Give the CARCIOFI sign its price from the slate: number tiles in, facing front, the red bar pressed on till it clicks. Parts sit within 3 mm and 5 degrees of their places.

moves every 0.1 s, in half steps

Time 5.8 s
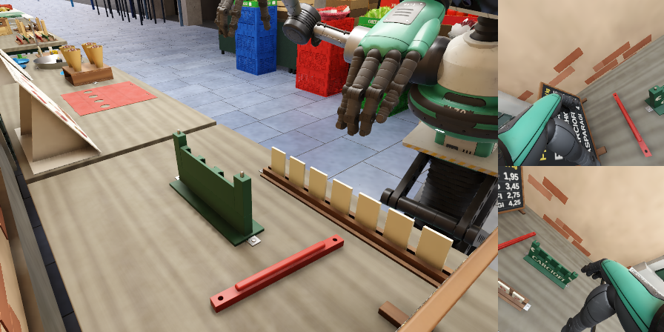C530 R500528458499600500425500434096t515488623i521606624m504606625r487607622l472604602e541538531 L541541355500600500574500567096t515512623i521394624m504394625r487393622l472396602e634527348

hold
R506512496t500506501i500494501m500494500r500494500l500496502
R511534487t500511501i500489501m500488500r500488500l500491504
R519558479500498500500t500511501i500488501m500488500r500488500
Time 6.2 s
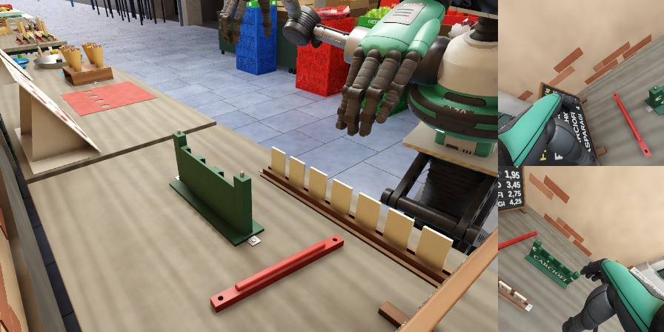C530 R502533456499600500425499433086t515496624i521597626m504598625r487598622l472598605e542539532 L541541355500600500574500567096t515512623i521394624m504394625r487393622l472396602e634527348

R526574471t500512500i500488500m500488500r500488500
R531584469501498498500t500512500i500489500m500488500r500488500l501494503
R532588467499498497500t500512500i500489500m500488500r500488500l501490503 L502498501
R532590467498496499500t500513500i500489500m500488500r500488500l501485502
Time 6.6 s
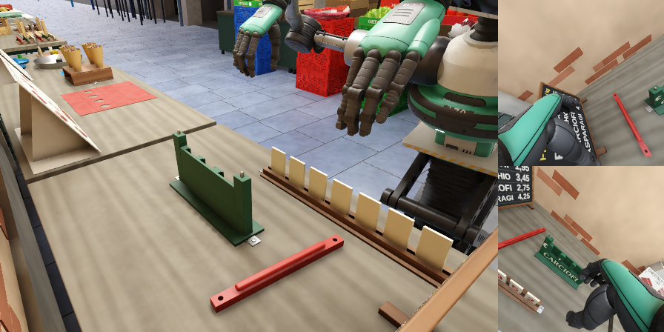C530 R507549450500600500426500432061t515509624i521584626m504585625r488585622l473591608e544546536 L541541355500600500574500567096t515512623i521394624m504394625r487393622l472396602e634527348

R530592466t500511500i500489500m500488500r500488500l500486501
R530590466500498500500t500510500i500488500m500488500r500489500l500488500
R533590465501498498500t500508500i500494500m500495500r500495500l500495500
R529588468t500502500i500496500m500496500r500496500l500496500
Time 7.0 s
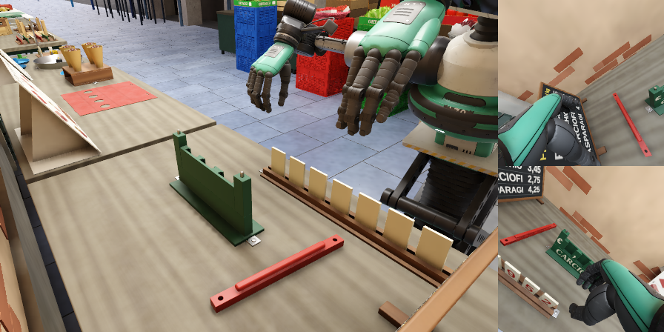C530 R514572441500600501428500431034t515522624i521571626m504571625r488572622l473575609e545550538 L541541355500600500574500567096t515512623i521394624m504394625r487393622l472396602e634527348

R525586475498498499500t500503500l500497500
R517580483t500503499i500496499
R512572490500498500500t501514497i500492498m500495499
R507562494t500503500i500498500m500499500
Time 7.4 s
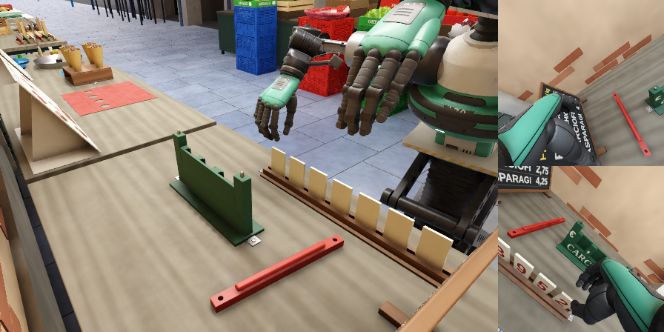C530 R518589438500600500429500430021t516530623i521565624m504568625r488570622l473572609e546553539 L541541355500600500574500567096t515512623i521394624m504394625r487393622l472396602e634527348

R503552497t500498501i500503501m500501500
R503534499
Rm500501500
hold
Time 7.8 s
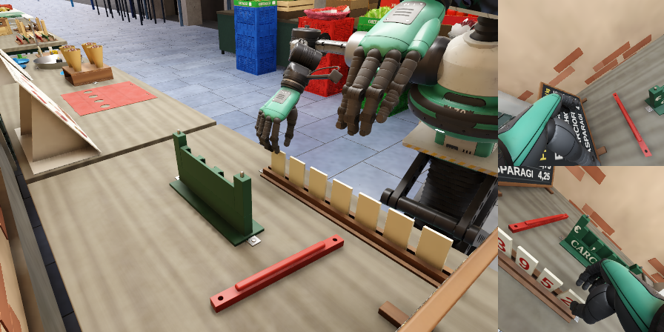C530 R518595438500600500429500430029t515525624i521569626m504569625r488570622l473572609e546554540 L541541355500600500574500567096t515512623i521394624m504394625r487393622l472396602e634527348

Rt500499500
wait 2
R497512501t500504500i500496500m500497500r500496500l500497500
R497526501t500505500i500494500m500495500r500495500l500495500
R500528500499500502500t500505500i500494500m500495500r500495500
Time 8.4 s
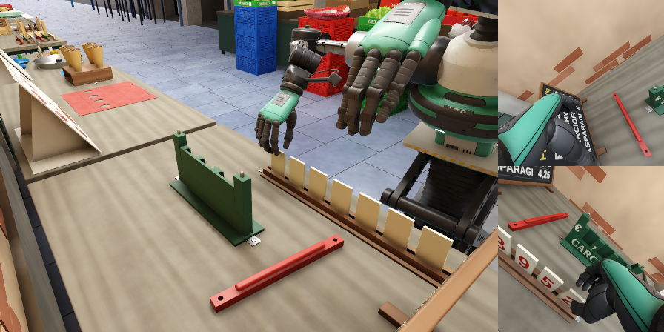C530 R518597438500600500429500430024t515527624i521566626m504567625r488567622l473569609e546554540 L541541355500600500574500567096t515512623i521394624m504394625r487393622l472396602e634527348

R500522500501500503500t500505500i500494500m500495500r500495500l500495500
Rt500504500i500494500m500495500r500495500l500495500
Rt500504500i500494500m500495500r500495500l500495500
Rt500504500i500493500m500495500r500494500l500495500
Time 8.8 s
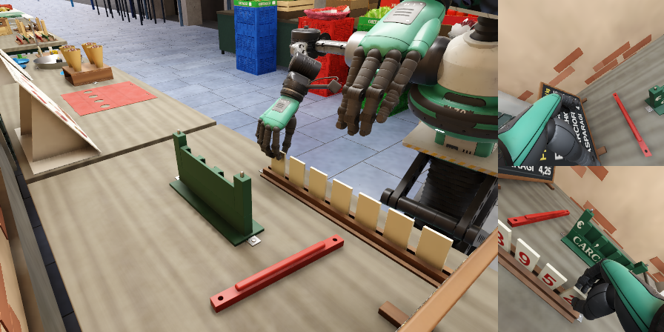C530 R518600438499600501429500430012t515533624i521559626m504561625r488561622l472563609e546554540 L541541355500600500574500567096t515512623i521394624m504394625r487393622l472396602e634527348

Rt500504500i500493500m500495500r500494500l500495500
Rt500505500i500493499m500495500r500494500l500495500
Rt500501500i500497499m500495500r500494500l500495500
Rm500495500l500495500
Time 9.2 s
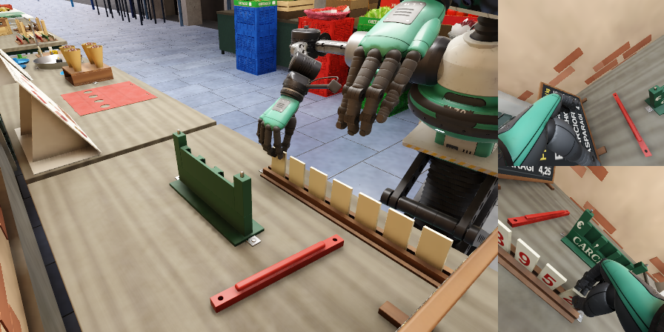C530 R518600438499600501429500430004t515535625i521554626m504555625r488554622l472558609e546554540 L541541355500600500574500567096t515512623i521394624m504394625r487393622l472396602e634527348

Rt500506498i500495498m500500499r500494500l500493500
Rt501514495i499491497m500499498
R500496500t502520493i499488496m500498498
R500476500t502520493r501496498
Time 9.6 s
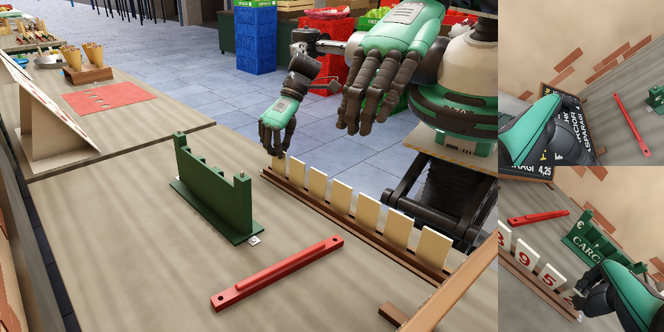C530 R518600438499600501429500430002t516536624i521553626m504553624r487550623l472550609e546554540 L541541355500600500574500567096t515512623i521394624m504394625r487393622l472396602e634527348

R499452497i499487495
R488430491t501519493
R476418480498500499500
R460422463
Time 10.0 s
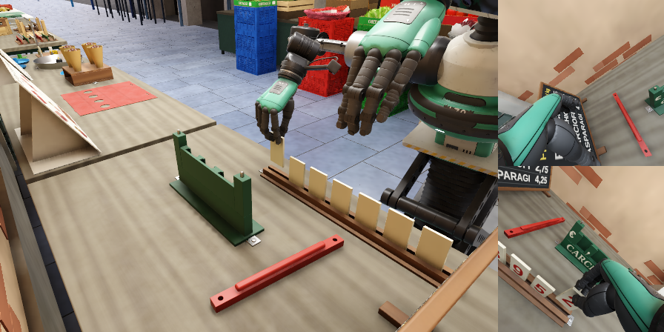C530 R515587436499600500429500430001t516537624i522553626m504552624r488549622l472550609e544551537 L541541355500600500574500567096t515512623i521394624m504394625r487393622l472396602e634527348

R451432449497500497500
R450444434495500496500
R455450423491500496500e466460431
R459454418491500496500
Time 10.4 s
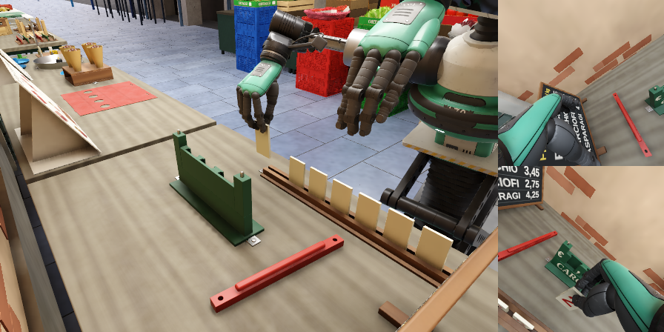C530 R505574422503600497429499429001t516537624i522553626m504552624r488549622l472550609e535544523 L541541355500600500574500567096t515512623i521394624m504394625r487393622l472396602e634527348

R458456420491500496500
R456468423493500497500
R455476427493500497500
R454492440e488486442
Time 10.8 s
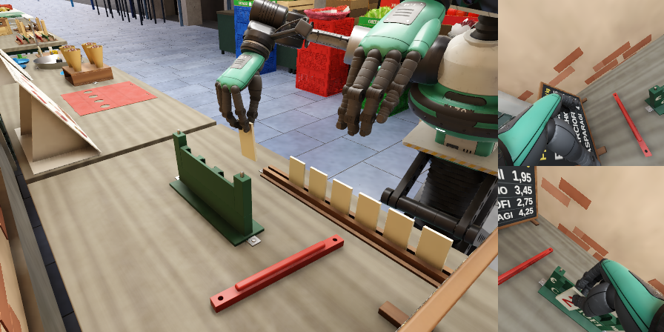C530 R496566405506599491430498429001t516537624i522553626m504552624r488549622l472550609e529538507 L541541355500600500574500567096t515512623i521394624m504394625r487393622l472396602e634527348

R457508456e492490454
R462516470
R470518478
R483510487
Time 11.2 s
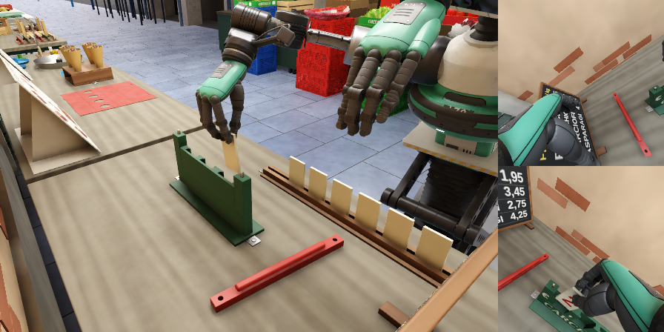C530 R488569397506599491430498429001t516537624i522553626m504552624r488549622l472550609e528537499 L541541355500600500574500567096t515512623i521394624m504394625r487393622l472396602e634527348

R494502498
hold
Rt500518493i498486494r501495498
R500500500
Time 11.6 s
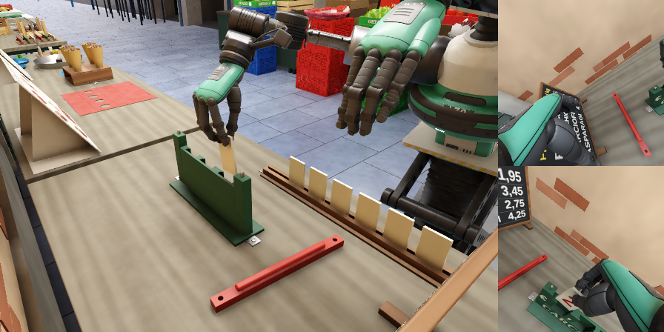C530 R487569396506599490429497429001t516537624i522553626m504552624r488549622l472550609e528537498 L541541355500600500574500567096t515512623i521394624m504394625r487393622l472396602e634527348

hold
R499502502497500501500
R495504507495498502500
R493508508495496502500
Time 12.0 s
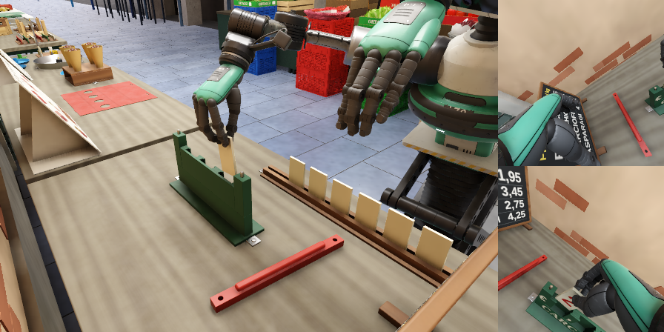C530 R486570397505599489430495429001t516536624i523553626m504552624r488549622l472550609e528538499 L541541355500600500574500567096t515512623i521394624m504394625r487393622l472396602e634527348

R492512505
R493514502502500501500
R496516500505500504500
R501518496508500507500
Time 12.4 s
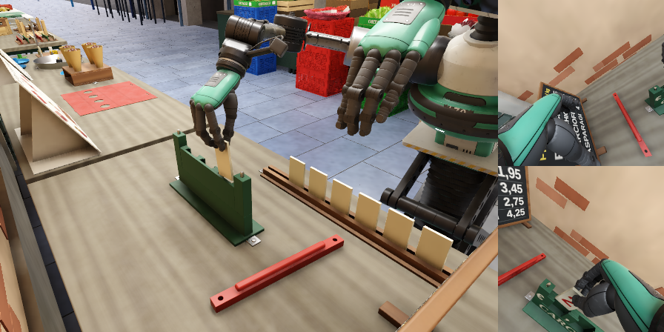C530 R485573397504599489431495428001t516536624i523553626m504552624r488549622l472550609e527539500 L541541355500600500574500567096t515512623i521394624m504394625r487393622l472396602e634527348

R507522492512500509500
R510530491512500509500
R507538492509500505500
R503544497
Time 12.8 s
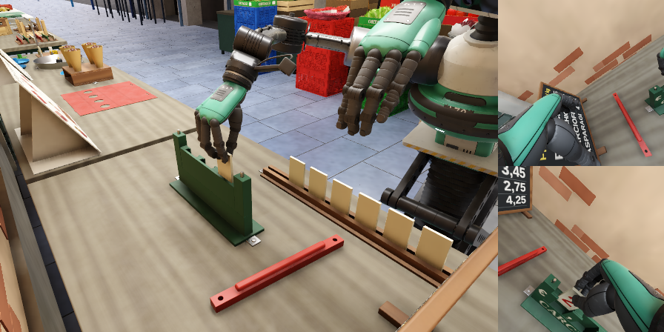C530 R486579396498600497431497428001t516536624i523553626m504552624r488549622l472550609e527540497 L541541355500600500574500567096t515512623i521394624m504394625r487393622l472396602e634527348

R502544501e498506499
R501536503499500502500
R502520501
R502510501
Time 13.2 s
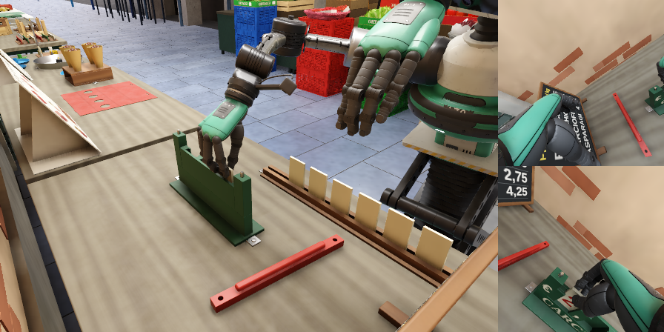C530 R486587396497600497431496428001t516536624i523553626m504552624r488549622l472550609e527541498 L541541355500600500574500567096t515512623i521394624m504394625r487393622l472396602e634527348

R500506500
hold
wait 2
Rt499509497i498493497r500498499
R500500500t500501500i500499500m500499500r500499500
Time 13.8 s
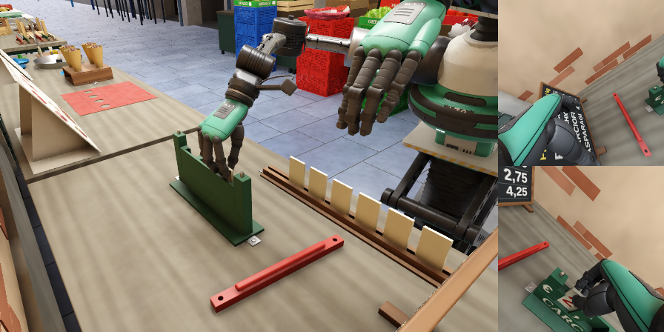C530 R486587396497600497431496428001t516536624i522553626m504552624r487548622l472550609e527541498 L541541355500600500574500567096t515512623i521394624m504394625r487393622l472396602e634527348

R500480500t500499500i500501500m500501500r500501500l500501500
R503456503t500499500i501502500m500502500r500502500l500502500
R519442512t500499500i500502500m500503500r500503500l500503500
R538448523501500498500t500498500i500503500m500504500r500503500l500504500
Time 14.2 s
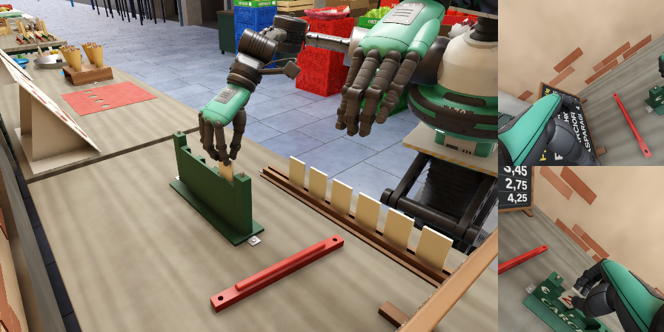C530 R488578397497600497431496428010t516534625i524560628m504557625r487553623l472552609e527540499 L540541355500600500574500567096t515512623i521394624m504394625r487393622l472396602e634527348

R562470539503500499500t500493499i500510498m500509500r501510499l500511500
R583492553503502499500t499493499i498509497m501508498r501515499l500515500e512500558
R587508557503502499500t499495500i498508499m500508501r500513499l500512500e519504561
R586518556i498502500m500504501l500507500e518508558
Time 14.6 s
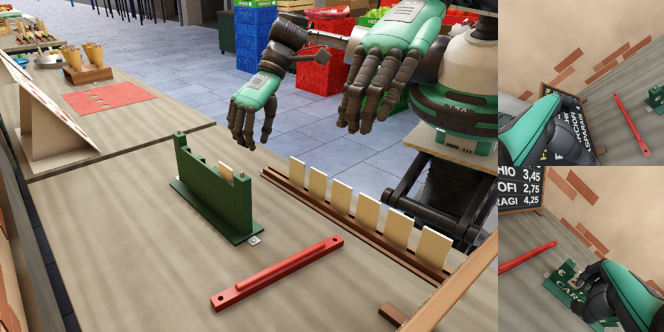C530 R503576407497600498430496428025t515527624i522568625m504566625r488565622l472566609e530539510 L541541355500600500574500567096t515512623i521394624m504394625r487393622l472396602e634527348

R584526554503502497500
R583526553503502497500
R579530552503500497500i500499500
R572538547503500497500
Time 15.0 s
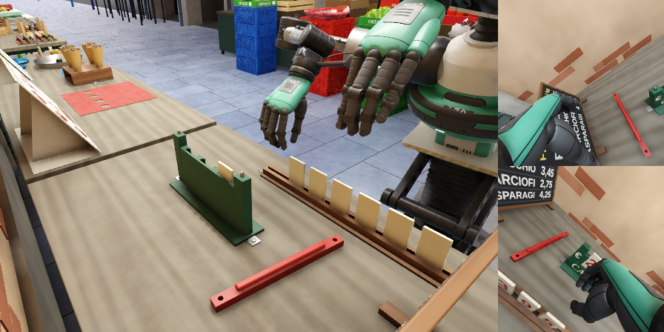C530 R522583419498600500430498429025t515527625i521567625m504567625r488567621l472568609e534543521 L541541355500600500574500567096t515512623i521394624m504394625r487393622l472396602e634527348

R555550534
R536558522
R517554511
R507544505
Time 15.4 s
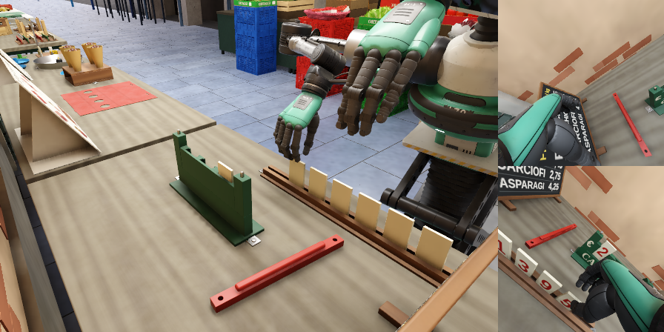C530 R528594423499600500429499429025t515527625i521566625m504567625r488567621l472568609e536548526 L541541355500600500574500567096t515512623i521394624m504394625r487393622l472396602e634527348

R503526503
hold
hold
hold
hold
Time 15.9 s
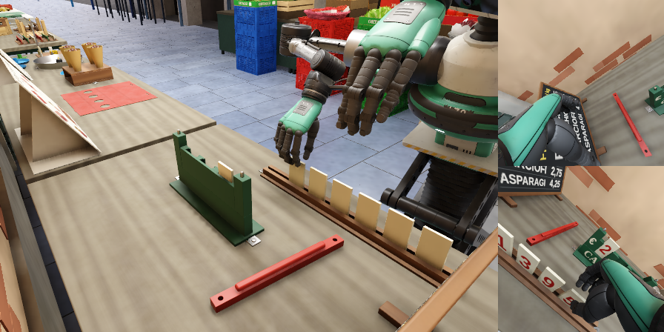C530 R529597424499600500429500429025t515527625i521566625m504567625r488567621l472568609e536549527 L541541355500600500574500567096t515512623i521394624m504394625r487393622l472396602e634527348

hold
hold
hold
hold
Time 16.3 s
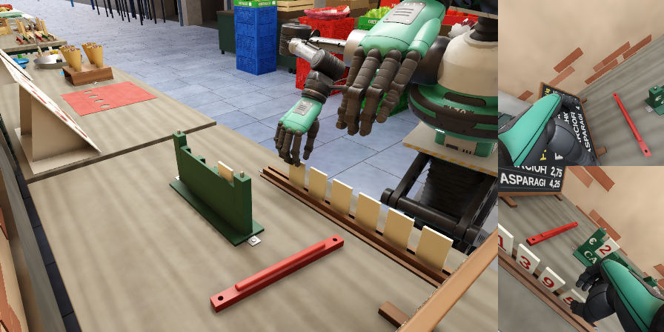C530 R529597424499600500429500429025t515527625i521566625m504567625r488567621l472568609e536549527 L541541355500600500574500567096t515512623i521394624m504394625r487393622l472396602e634527348

hold
hold
R497508501t500505500i500496500m500495500r500496500l500495500
R497516503t500506500r500495500
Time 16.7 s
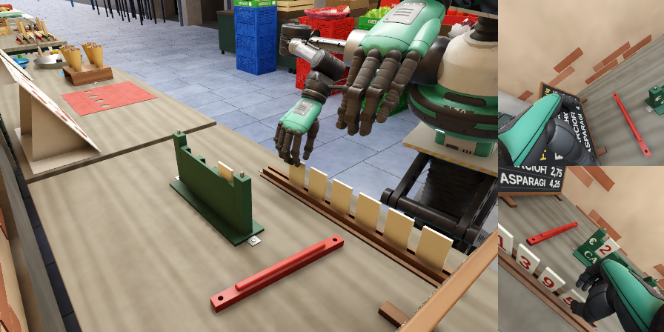C530 R528597424499600500429500429023t515528625i521566625m504566625r488566621l472567609e536549527 L541541355500600500574500567096t515512623i521394624m504394625r487393622l472396602e634527348

R499516504500502500500t500506500i500496500m500495500l501494500
R499514502t500505500i500496500m500495500r500495500l501494500
Rt500505500i500496500m500495500r500495500l500494500
Rt500505500i500495500m500495500r500495500l500494500
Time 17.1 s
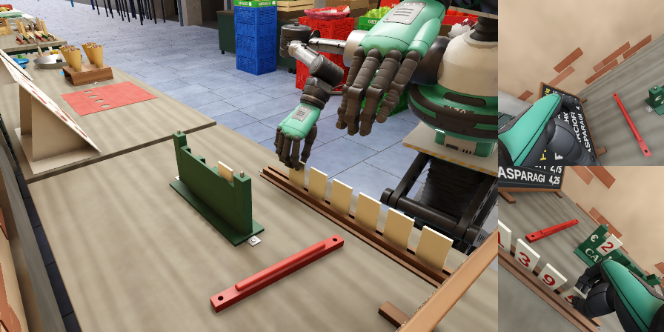C530 R528600424499600500429500430010t515535625i521560625m504559626r488560622l473559609e536550527 L541541355500600500574500567096t515512623i521394624m504394625r487393622l472396602e634527348

Rt500505500i500495500m500494500r500495500l500494500
Rt500505500i500495500m500494500r500495500
Rt500501500m500494500r500495500
Rt500508497i500497499m500499499r500495500l500498500
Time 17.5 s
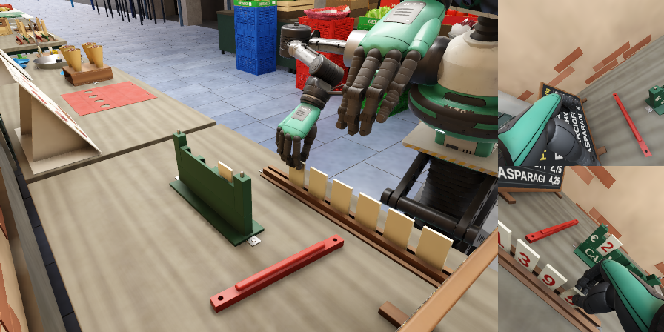C530 R528600424499600500429499430003t515537625i521556626m504554626r487554622l472554610e536550527 L541541355500600500574500567096t515512623i521394624m504394625r487393622l472396602e634527348

Rt501516493i500495497m500498497
R499496502t502522491i499492496m500497497
R500474500t502519492r501497499
R499448497t501518493i499490496m501495497r501496498
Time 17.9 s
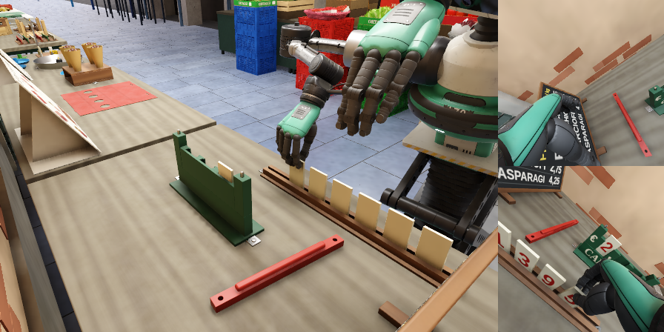C530 R528600424499600501429500430001t516540624i521557625m503555625r487552622l472552610e536549527 L541541355500600500574500567096t515512623i521394624m504394625r487393622l472396602e634527348

R487428489e495476492
R471418480498500499500i500489496m501495498e492468482 Le501496503
R448420478497500497500r500498499
R428434481497500497500
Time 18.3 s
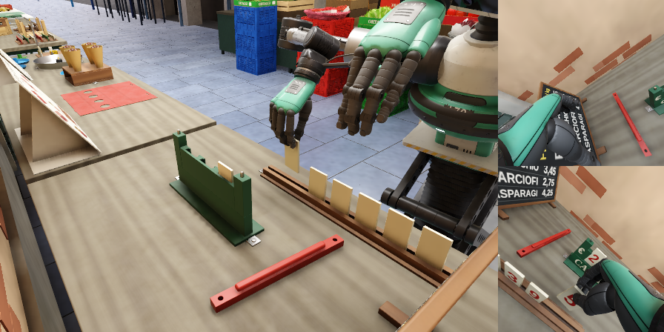C530 R522582421500600499429500430001t516540624i521557625m504554625r488550621l472552610e535544524 L541541355500600500574500567096t515512623i521394624m504394625r487393622l472396602e634527348

R413448499497500497500
R405462519495500496500
R402468531493500497500
R402468533493500497500
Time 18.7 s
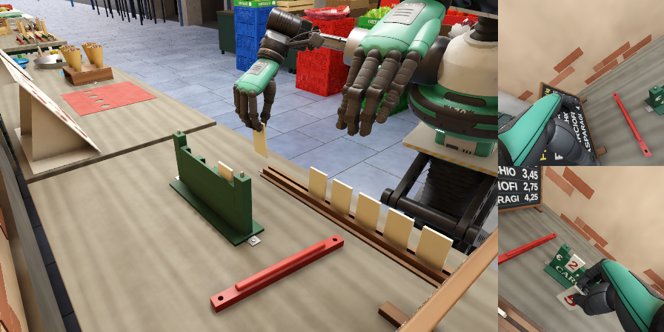C530 R505574422503600497429500430001t516540624i521557625m504554625r487551621l472552610e535544524 L541541355500600500574500567096t515512623i521394624m504394625r487393622l472396602e634527348

R402470531495500496500
R401470529495500496500
R403474523494500498500e495486481
R410480517494500498500
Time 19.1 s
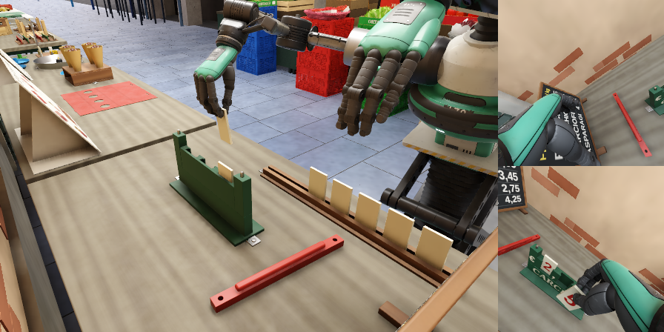C530 R481567429507599492429499429001t516540624i521557625m504554625r487551621l472552610e534543522 L541541355500600500574500567096t515512623i521394624m504394625r487393622l472396602e634527348

R425494501
R439510485
R452516475
R467516475t500517494
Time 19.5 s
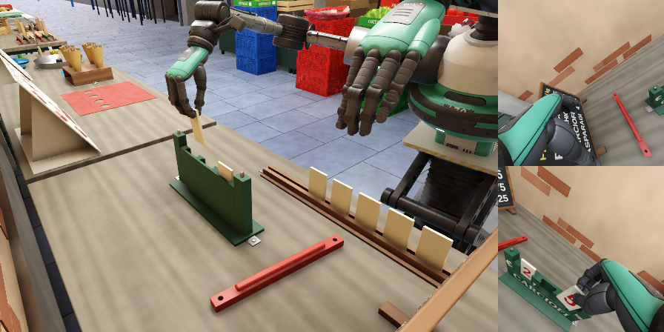C530 R467567427508599491430499429001t516540624i521557625m504554625r487551621l472552610e531541513 L541541355500600500574500567096t515512623i521394624m504394625r487393622l472396602e634527348

R484510485
hold
hold
hold
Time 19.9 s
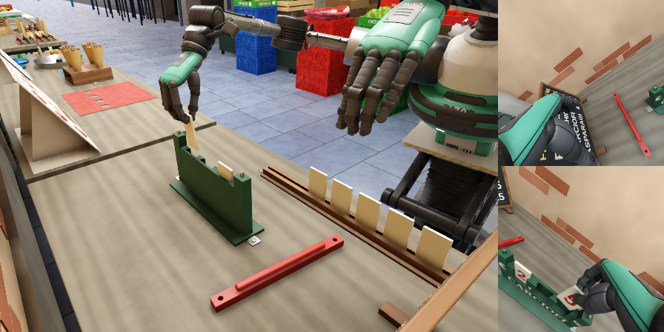C530 R465569425508599491429499429001t516540624i521557625m504554625r487551621l472552610e530541511 L541541355500600500574500567096t515512623i521394624m504394625r487393622l472396602e634527348

R500498500
hold
R501502503497496503500
R503506508495486507500
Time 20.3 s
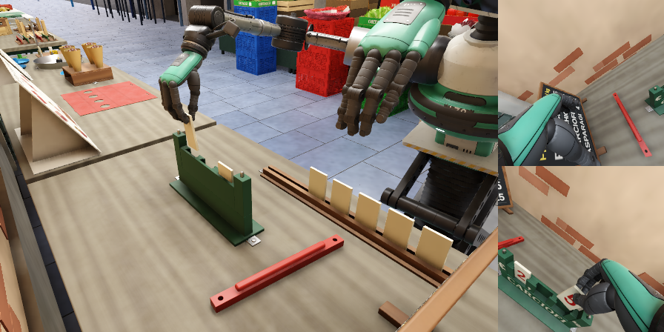C530 R464569425507599490430498429001t516540624i521557625m504554625r487551621l472552610e530541511 L541541355500600500574500567096t515512623i521394624m504394625r487393622l472396602e634527348

R501512509497484507500
R496512505498492506500
R496514500
R496516499503500503500
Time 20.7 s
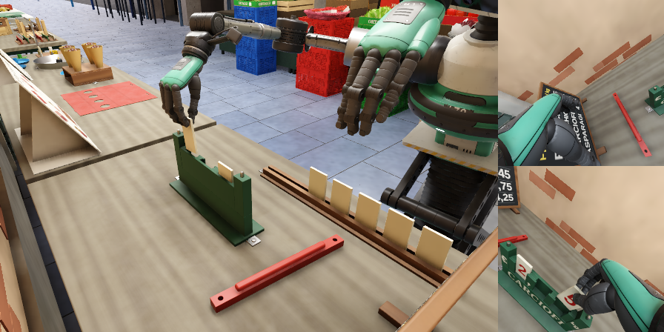C530 R464572426503599489436493424001t516540624i521557625m504554625r487551621l472552610e530543513 L541541355500600500574500567096t515512623i521394624m504394625r487393622l472396602e634527348

R501518496509500505500t499517493i499488496
R507522492514500509500
R510530491512500509500
R507540494508500507500
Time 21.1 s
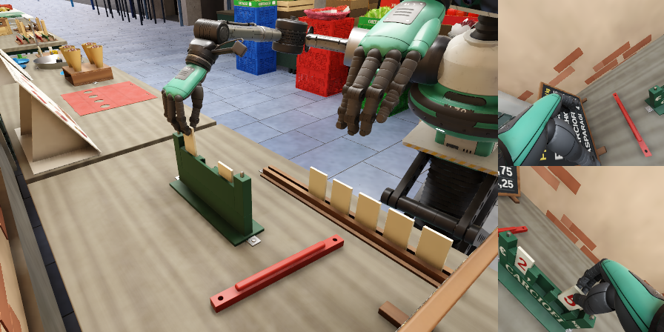C530 R465577425498600496436496423001t516540624i520557626m504554625r487551621l472552610e530544513 L541541355500600500574500567096t515512623i521394624m504394625r487393622l472396602e634527348

R503544499e502504507
R502544501
R502534501
R502522501
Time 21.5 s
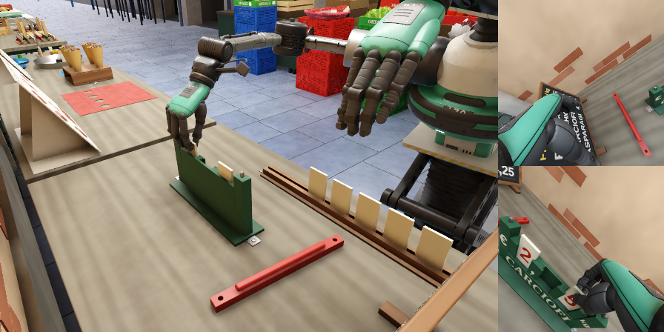C530 R465586424496600498436496423001t516540624i520557626m504554625r487551621l472552610e530545514 L541541355500600500574500567096t515512623i521394624m504394625r487393622l472396602e634527348

R501510503
R499506502
hold
hold
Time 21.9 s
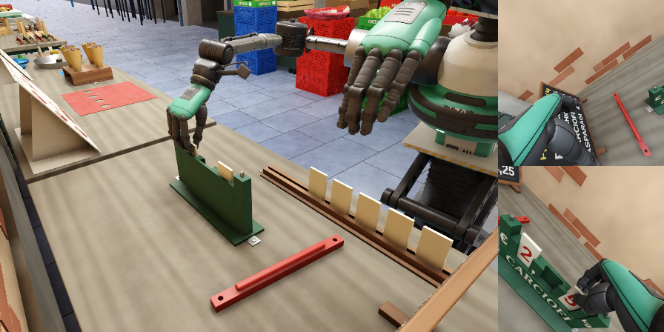C530 R465587425496600497436495423001t516540624i520557626m504554625r487551621l472552610e530546514 L541541355500600500574500567096t515512623i521394624m504394625r487393622l472396602e634527348

R500506500
Rt499508497i500494498m500498499r500499499
R499504502t501500500i500499500m500499500r500499500
R500490500t500499500i500501500m500501500r500501500l500501500
R500464500t500499500i500502500m500502500r500502500l500502500
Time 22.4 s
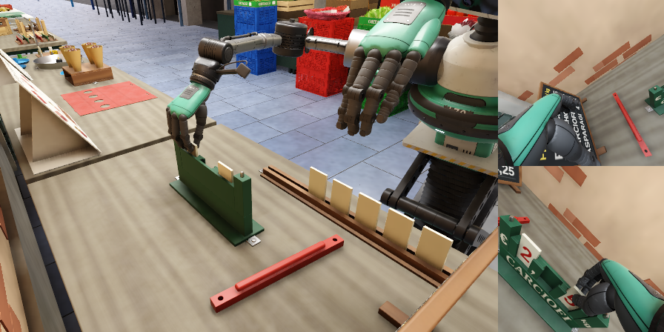C530 R465586425496600498436496423004t516537625i520558626m504555626r487551621l472553610e530545514 L541541355500600500574500567096t515512623i521394624m504394625r487393622l472396602e634527348

R511444494t499499500i500502500m500503500r500503500l500503500
R537442482t500498500i500503500m500503500r500504500l500504500
R564458467t499492500i500508500m500509500r500509500l500511500
R584480455503502499500t500491500m500509500r500509500e500484500
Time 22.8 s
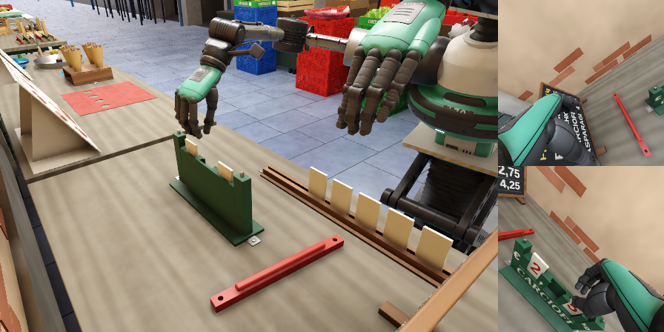C530 R474575420496600498436496423014t515533625i520564626m504561625r487558621l472560610e530543514 L541541355500600500574500567096t515512623i521394624m504394625r487393622l472396602e634527348

R594496450r500510500e500484494
R599500448501502498500t500496500i500501500r500507500l500506500e500486489
R598504450501504498500
R598504450
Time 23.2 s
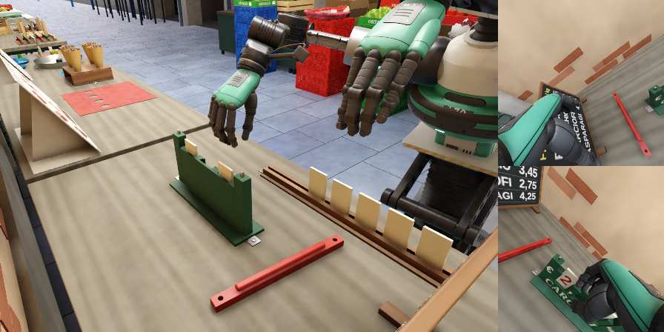C530 R493576410497600499434497425023t515528625i520566626m504566625r487566621l472567610e530540511 L541541355500600500574500567096t515512623i521394624m504394625r487393622l472396602e634527348

R597506447501502498500
R597510449e493482461
R597512449501502498500e494478455
R598512450501502498500e494480448
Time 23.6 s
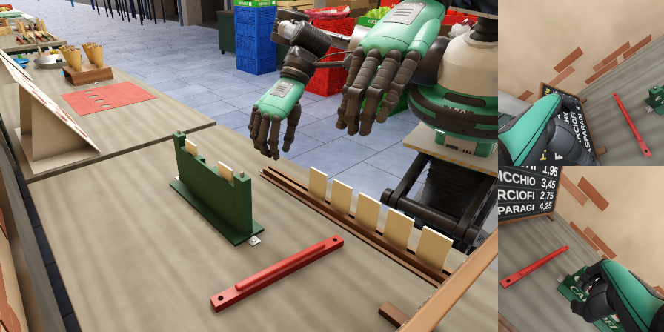C530 R514578399497600499433497426024t515527625i520566626m504566625r487567621l472568610e529536503 L541541355500600500574500567096t515512623i521394624m504394625r487393622l472396602e634527348

R598510450501502498500e494482442
R597510449501504498500e498478433
R597510449e503476426
R598512450501502498500
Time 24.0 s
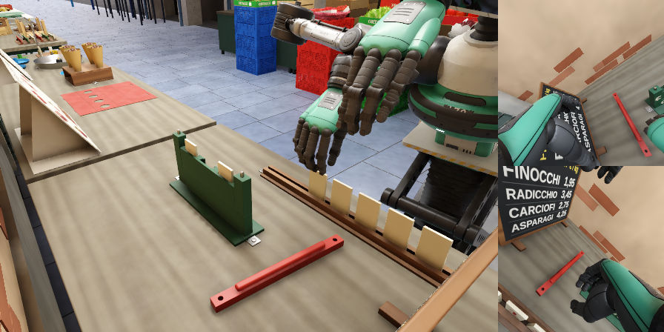C530 R538581387498600500431498428024t515527625i520566626m504566625r487567621l472568610e528532489 L541541355500600500574500567096t515512623i521394624m504394625r487393622l472396602e634527348

R597512449501502498500
R597512449
R596514451500502500500e524486411
R593516452500504500500e533484408
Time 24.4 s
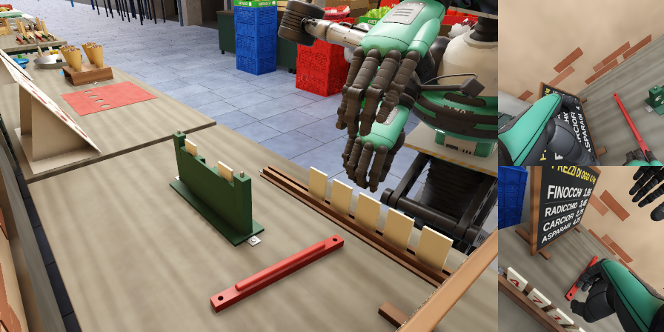C530 R559584376498600500430499429024t515527625i520566626m504566625r487567621l472568610e532529470 L541541355500600500574500567096t515512623i521394624m504394625r487393622l472396602e634527348

R580528458e530494422
R559546469e522512438
R537556482501500498500e514518458
R515554493
